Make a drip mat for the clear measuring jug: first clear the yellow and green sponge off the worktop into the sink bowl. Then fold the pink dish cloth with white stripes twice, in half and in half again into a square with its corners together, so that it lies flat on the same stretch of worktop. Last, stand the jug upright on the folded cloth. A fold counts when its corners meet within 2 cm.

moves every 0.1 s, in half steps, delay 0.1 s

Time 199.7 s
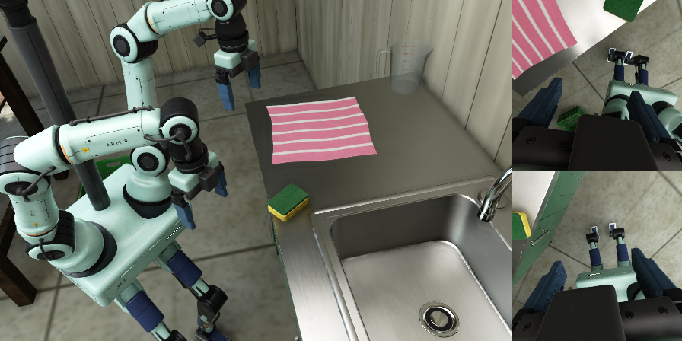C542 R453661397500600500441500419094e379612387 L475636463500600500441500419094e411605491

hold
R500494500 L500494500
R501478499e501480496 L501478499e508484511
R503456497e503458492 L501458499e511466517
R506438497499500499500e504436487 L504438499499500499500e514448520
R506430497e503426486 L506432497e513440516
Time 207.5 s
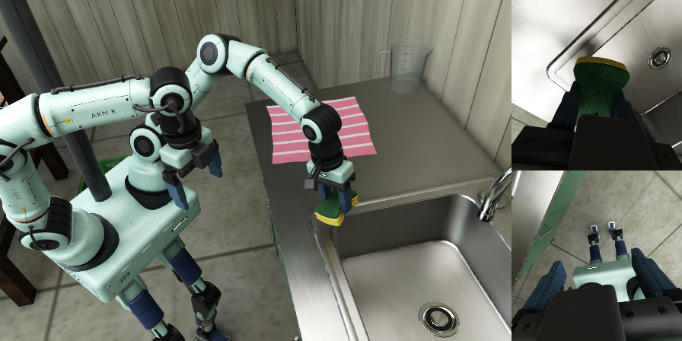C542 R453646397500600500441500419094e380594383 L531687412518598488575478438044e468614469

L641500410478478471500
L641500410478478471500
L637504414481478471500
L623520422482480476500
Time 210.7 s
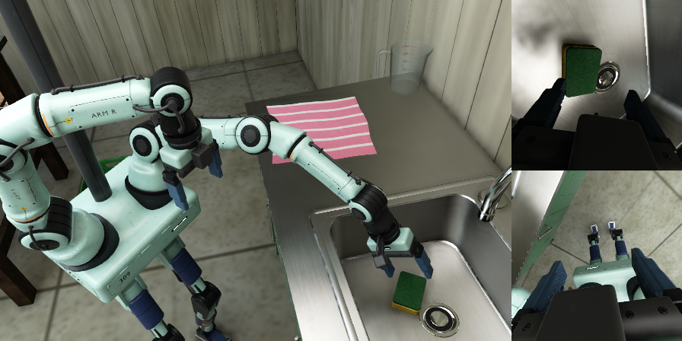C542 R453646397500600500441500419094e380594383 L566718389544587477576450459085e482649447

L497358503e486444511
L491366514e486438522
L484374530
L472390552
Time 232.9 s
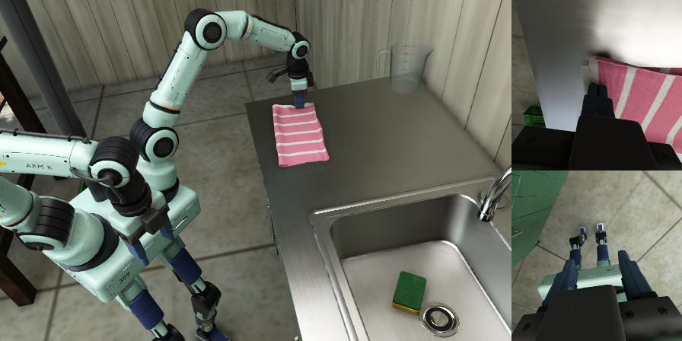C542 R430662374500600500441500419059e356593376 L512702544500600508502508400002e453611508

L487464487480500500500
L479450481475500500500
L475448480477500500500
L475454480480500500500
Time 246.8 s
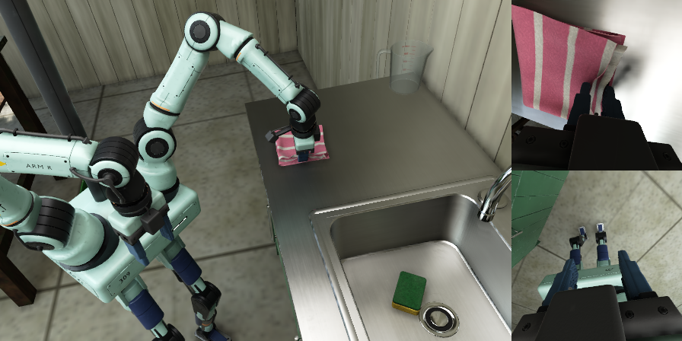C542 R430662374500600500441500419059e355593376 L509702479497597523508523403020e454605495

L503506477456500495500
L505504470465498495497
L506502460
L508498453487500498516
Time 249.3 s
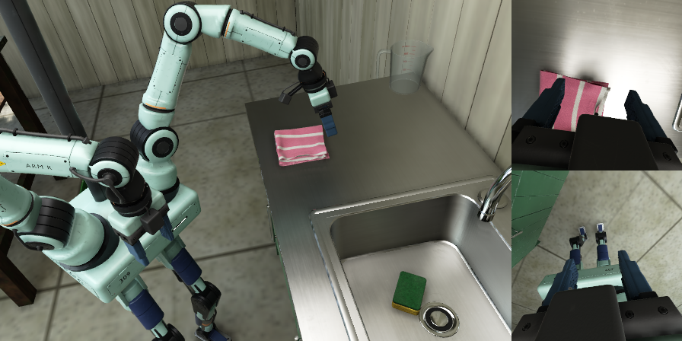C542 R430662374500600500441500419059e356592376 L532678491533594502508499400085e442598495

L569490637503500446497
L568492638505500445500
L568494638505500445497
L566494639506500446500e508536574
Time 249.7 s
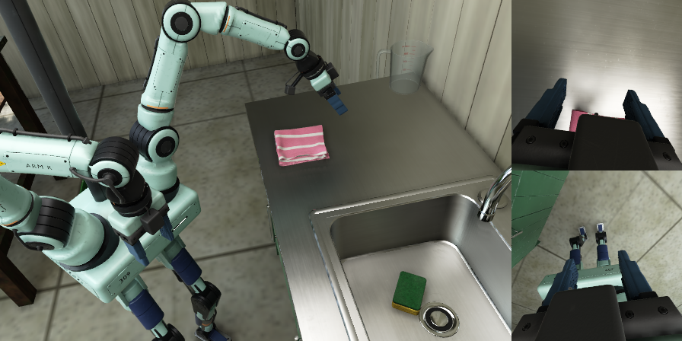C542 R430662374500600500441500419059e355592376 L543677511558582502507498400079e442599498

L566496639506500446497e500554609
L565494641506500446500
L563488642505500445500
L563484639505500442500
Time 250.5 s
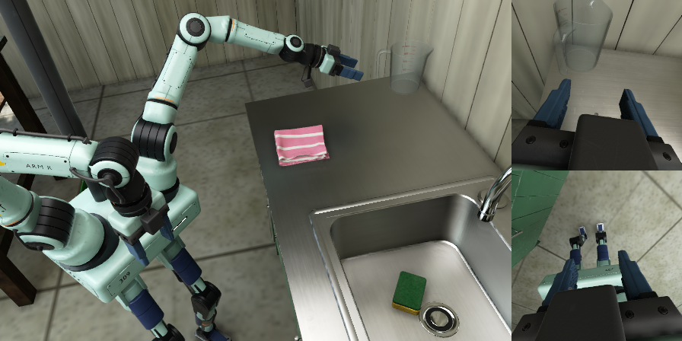C542 R430662374500600500441500419059e355592376 L564674555594535505505500400071e438633540

L533496580502500467500
L519500548
L511502523502500490500
hold
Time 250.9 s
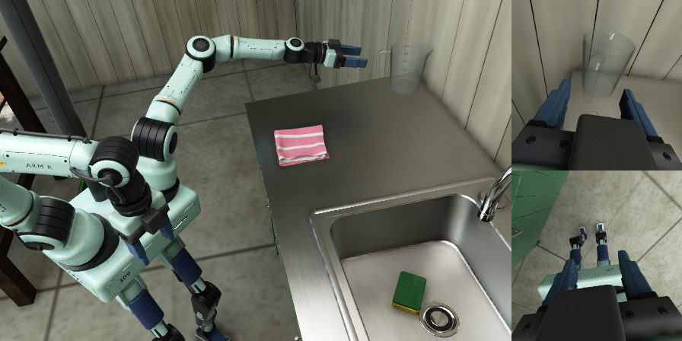C542 R430662374500600500441500419059e355592376 L568674565597522505505500400071e439649546

hold
hold
hold
hold
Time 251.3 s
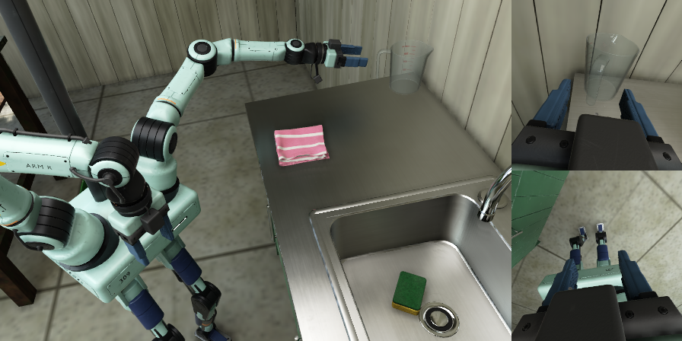C542 R430662374500600500441500419059e355592376 L569674566598521505505500400071e439650546

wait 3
L520504500
L541510502
L568516504
L585518507
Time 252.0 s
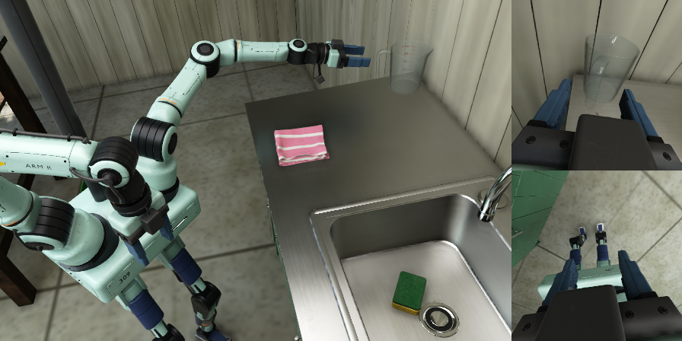C542 R430662374500600500441500419059e355592376 L573675566598521505505500400071e444652544

L589514505
L585510504
L568504504
L549500502
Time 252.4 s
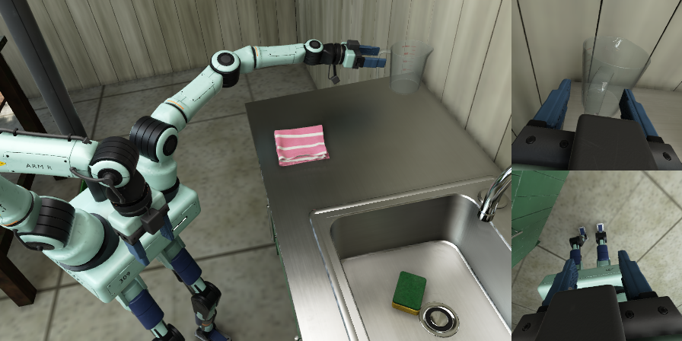C542 R430662374500600500441500419059e355592376 L587677567598521505505500400071e460658535

hold
L514498500500498500476
L506498497
L501496493500498500464
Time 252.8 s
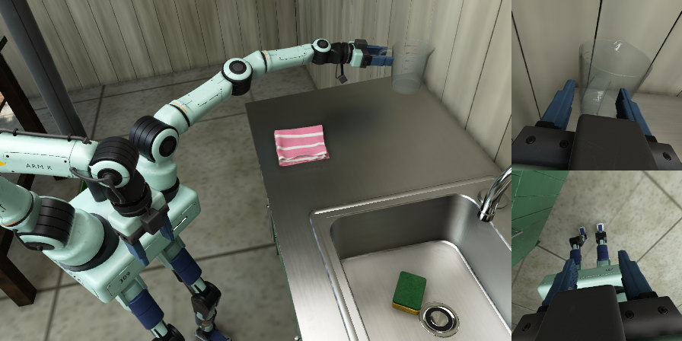C542 R430662374500600500441500419059e355592376 L590677567598521505505500400047e465661531

L499494490500500500500
L497492489500500500490
L497492489500500500490
L497492489499500499490
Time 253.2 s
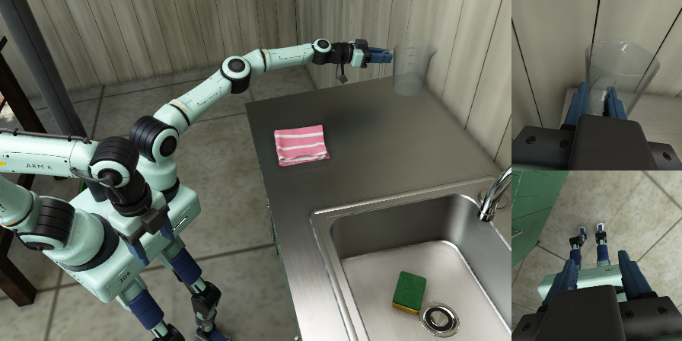C542 R430662374500600500441500419059e355592376 L590676565598521505505500400025e464659532

L497492491499500499490
L499492496499500499490
L496490496
L494484494
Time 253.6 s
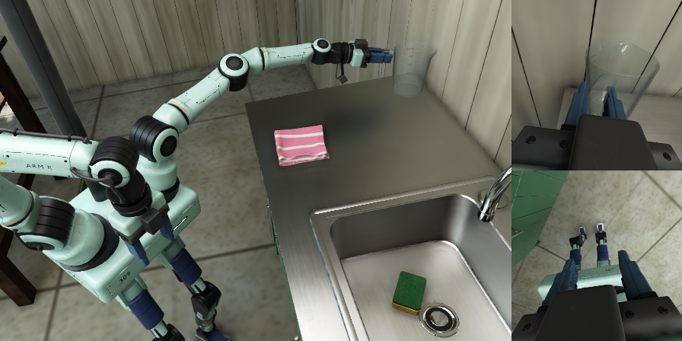C542 R430662374500600500441500419059e355592376 L589675564598521505505500400024e463657532

L489470489
L480458480
L471452473
L462452464
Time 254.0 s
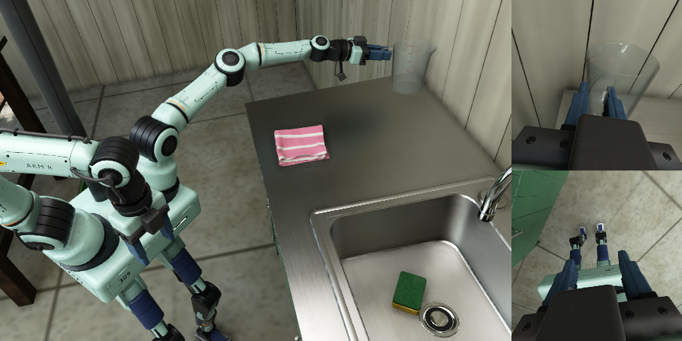C542 R430662374500600500441500419059e355592376 L587670562598521505506500400024e459651534

L462460464
L469470469
L479482479
hold
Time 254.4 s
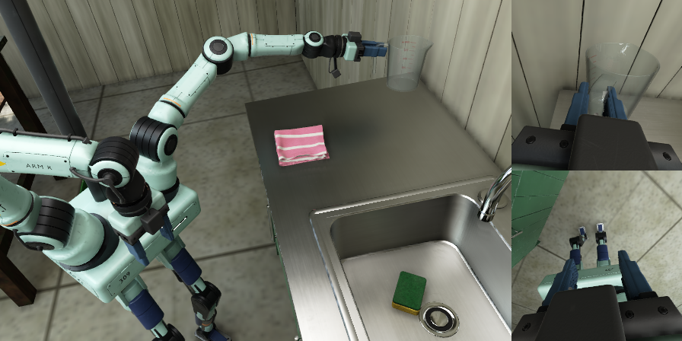C542 R430662374500600500441500419059e355592376 L582665557598521505506500400024e452643537

hold
hold
hold
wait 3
Le503494497
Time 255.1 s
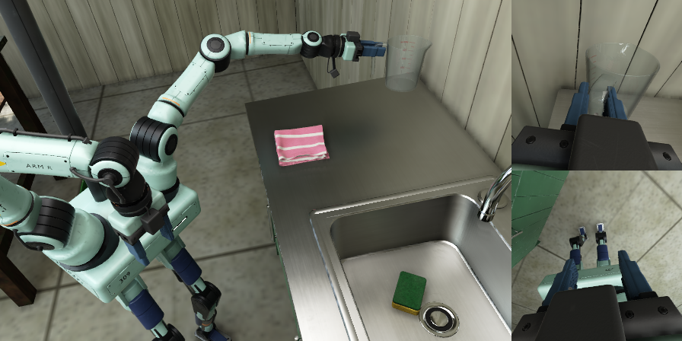C542 R430662374500600500441500419059e355592376 L581664556598521505505500400024e451643537

hold
hold
hold
Le503492494
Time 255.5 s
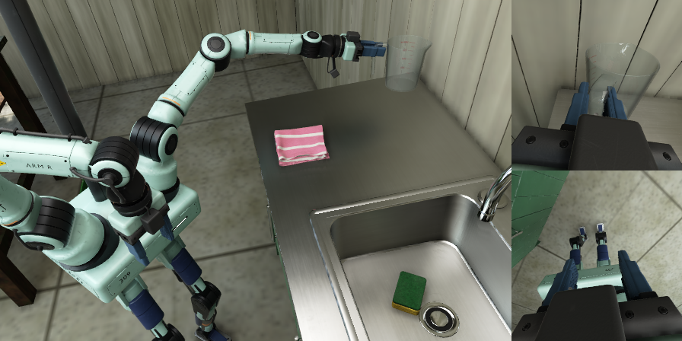C542 R430662374500600500441500419059e356592376 L581664556598521505505500400024e451642537

hold
hold
Le504490493
hold
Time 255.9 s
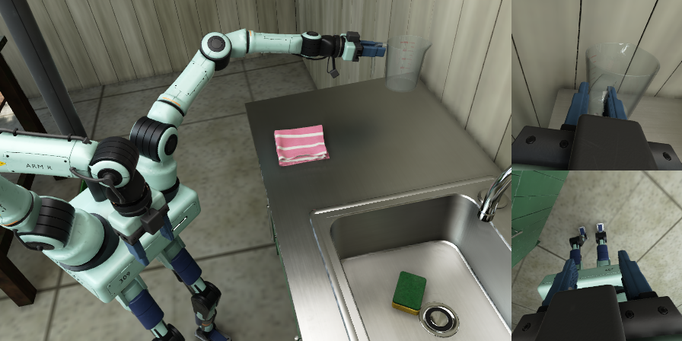C542 R430662374500600500441500419059e355592376 L581664556598521505505500400024e452640536

Le506486489
hold
Le509482486
Le509480483
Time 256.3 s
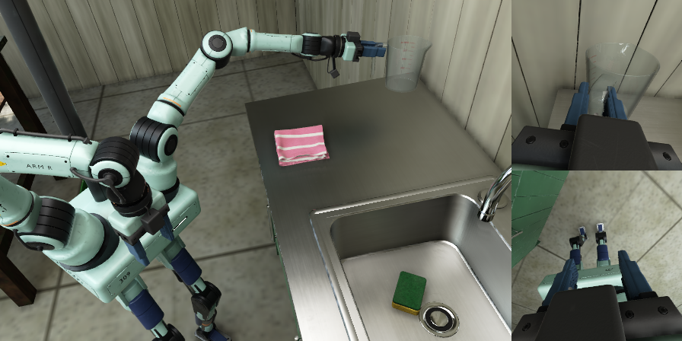C542 R430662374500600500441500419059e355593376 L581665556598521505505500400024e453638534

Le513476479
L501500499e514474475
Le517474472
Le517474469
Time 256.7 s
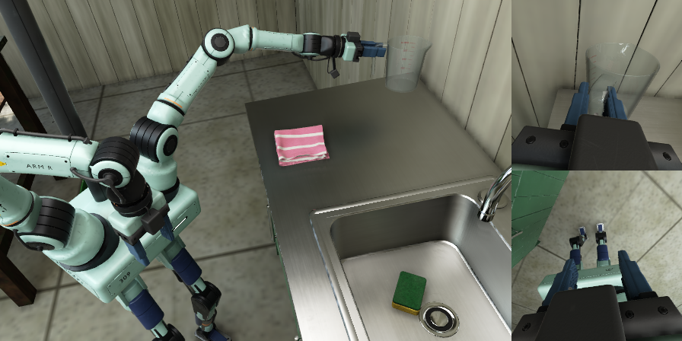C542 R430662374500600500441500419059e355592376 L581665556598521505505500400024e455634530

Le519476468
Le520476466
Le522478465
Le523480464
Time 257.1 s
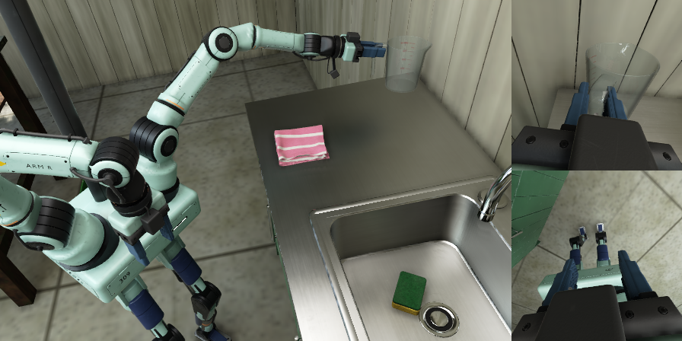C542 R430662374500600500441500419059e355592376 L581664556598521505505500400024e458631525

Le523484464
Le523486464
Le524488465
L493496499
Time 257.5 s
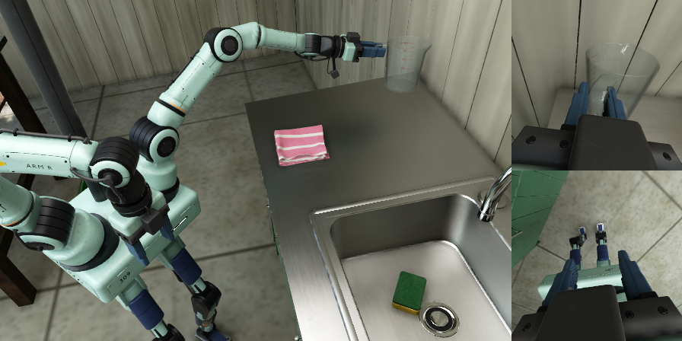C542 R430662374500600500441500419059e355593376 L581664556598521505505500400024e461628520

L482498490501504499500
L461500477501508499500
L433500462501516499500
L404500445501522496500
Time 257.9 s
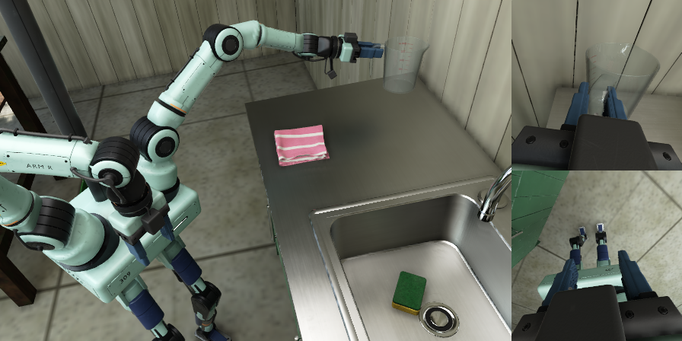C542 R430662374500600500441500419059e355592376 L575664553598521501501500400024e459623517

L383500432501526496500
L371500422501530496500
L362500419503530497500
L360500416503532497500
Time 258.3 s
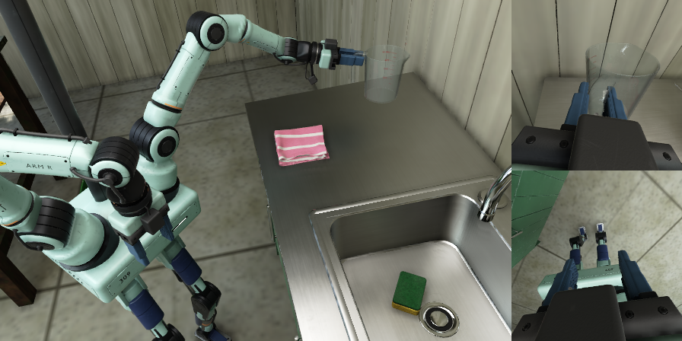C542 R430662374500600500441500419059e356592376 L558665543597519488488502401024e450612514

L357502416503532497500
L357502416501532496500
L357502416501534496500
L357502416501532496500
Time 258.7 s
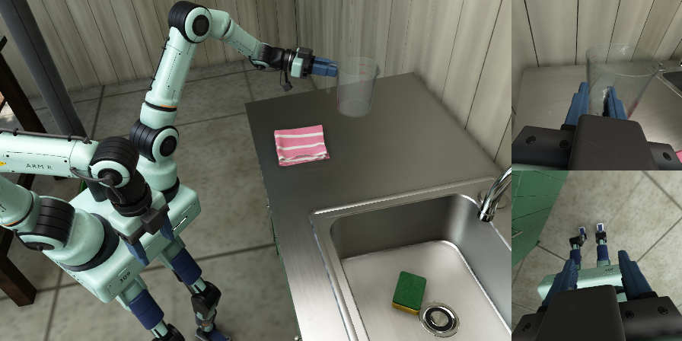C542 R430662374500600500441500419059e356592376 L536665531595518473472504404024e442603507

L358502418503532497500
L362506419503532497500
L371508422503530497500
L385514431501526496500
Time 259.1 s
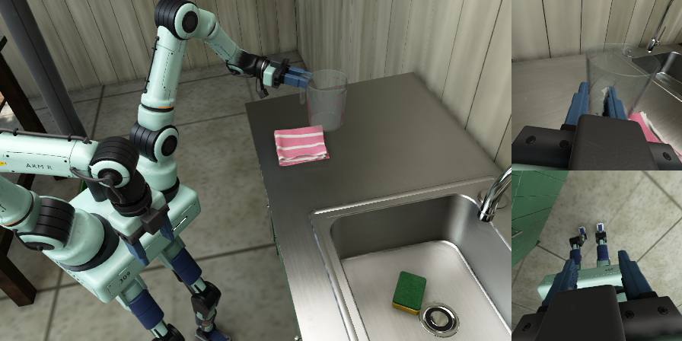C542 R430662374500600500441500419059e356592376 L515665519589517459457506410024e437598502

L402516442500522497500
L426518455500516497500
L448516470
L468512481500508500500
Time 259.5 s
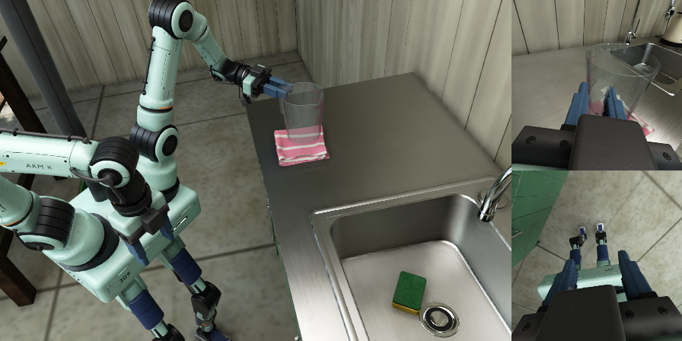C542 R430662374500600500441500419059e355592376 L502668511585516451449507414024e435597501

L483506488500504500500
L493502496
hold
hold
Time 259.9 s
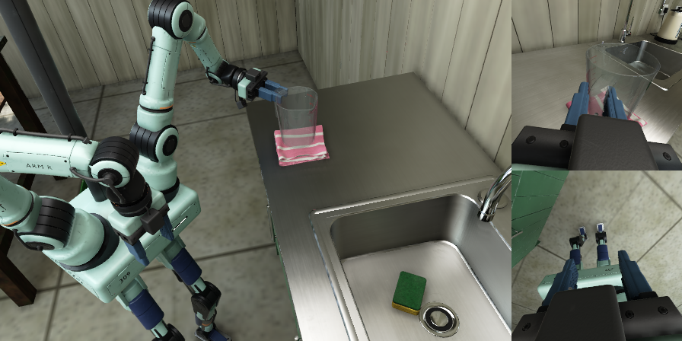C542 R430662374500600500441500419059e355592376 L500669510584517449448507415024e435597501

hold
hold
L499500501
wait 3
L501502501
L504510501
L507522501
L508530500
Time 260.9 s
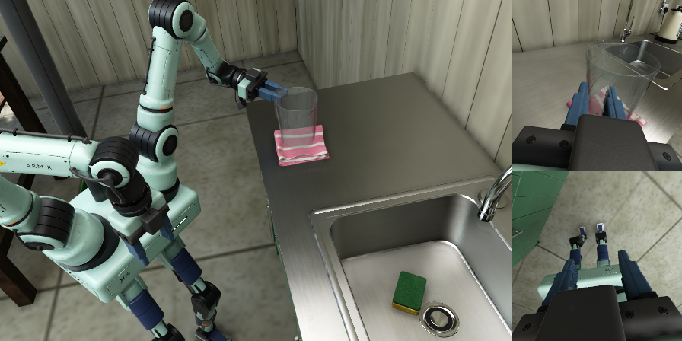C542 R430662374500600500441500419059e355592376 L500670511585517449448507415024e435598502

L508534500
L506530500
L503524500
hold
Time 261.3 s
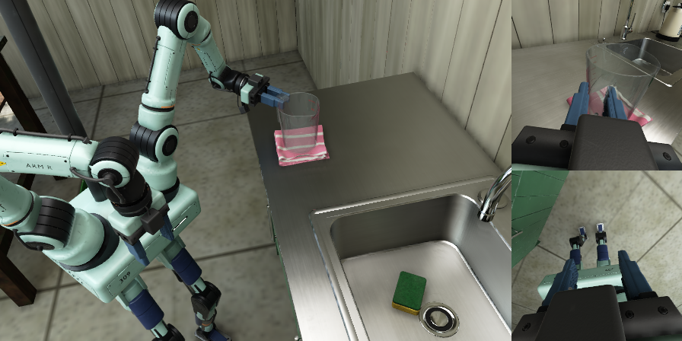C542 R430662374500600500441500419059e355592376 L502675511584517449447507415024e438600506

hold
hold
L500504500
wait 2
L499504501501500501510
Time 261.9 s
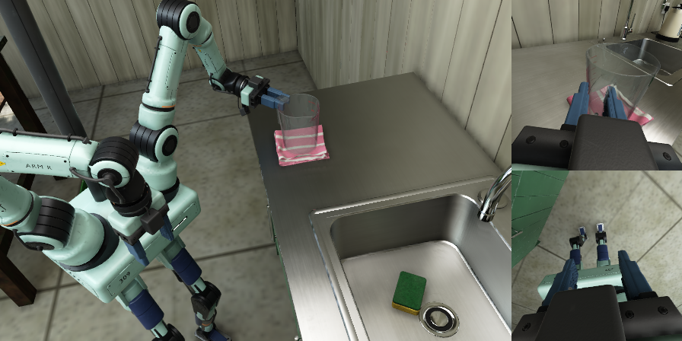C542 R430662374500600500441500419059e355592376 L501675511585516449448507415024e438601506

L494504503501500501528
L491504506
L490500507
L484498510
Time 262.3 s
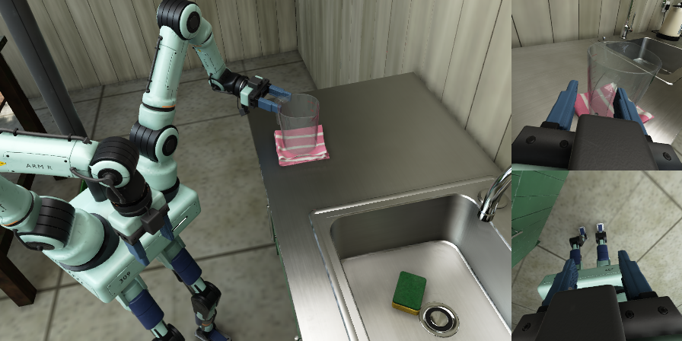C542 R430662374500600500441500419059e355592376 L500676511585516449448508415052e438601507

L477498514
L462496524
L447492535
L436480549
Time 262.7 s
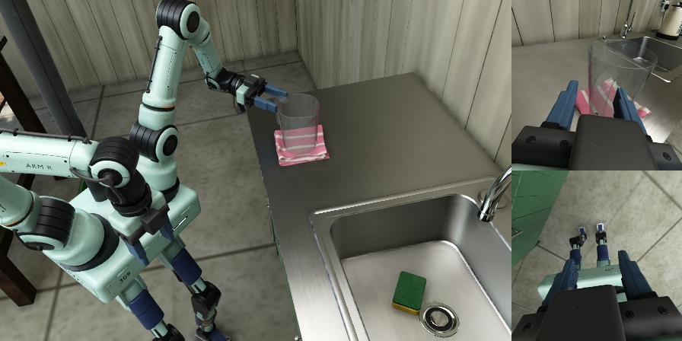C542 R430662374500600500441500419059e355592376 L496675514585517449448508415052e437601507

L433468560
L433452571
L438442574
L450444566
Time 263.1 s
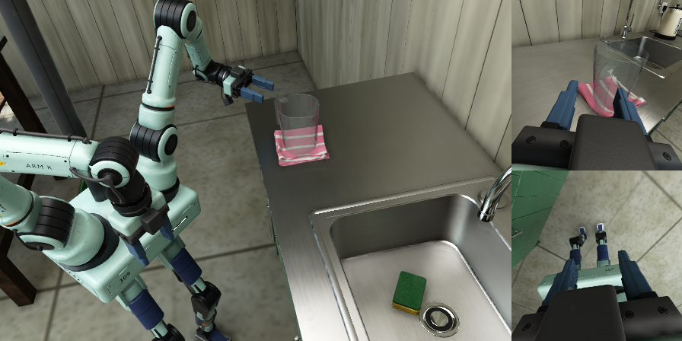C542 R430662374500600500441500419059e355592376 L484668526585517449448508415052e435600508

L461454552
L476472532
hold
hold
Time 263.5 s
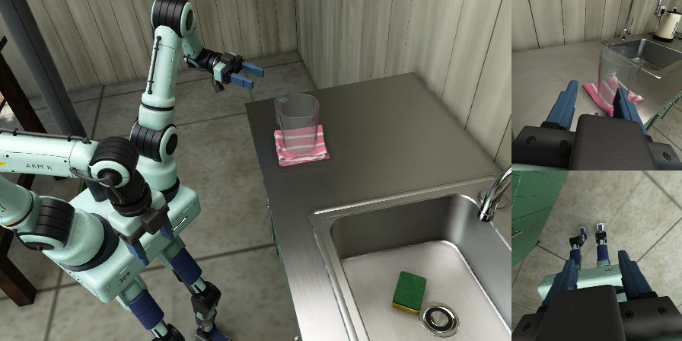C542 R430662374500600500441500419059e355592376 L481664531584517449447508415052e434600508

hold
hold
hold
hold
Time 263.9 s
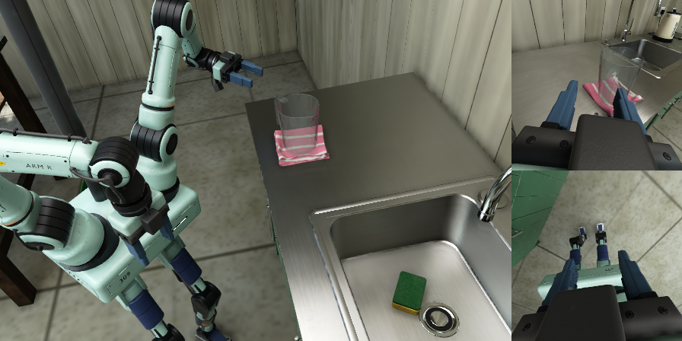C542 R430662374500600500441500419059e355592376 L480663531585517449448508415052e434600509

hold
hold
hold
hold
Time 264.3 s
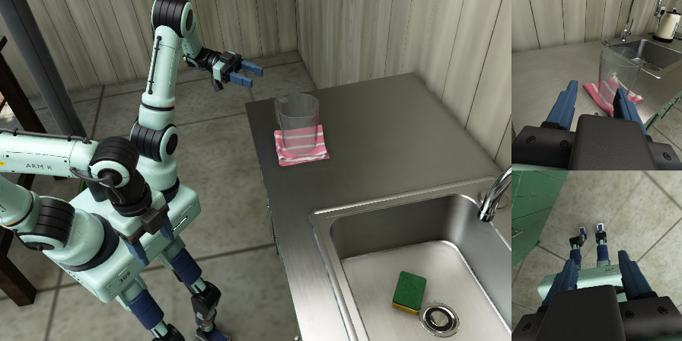C542 R430662374500600500441500419059e355592376 L481664531585516449448508415052e434600509

done
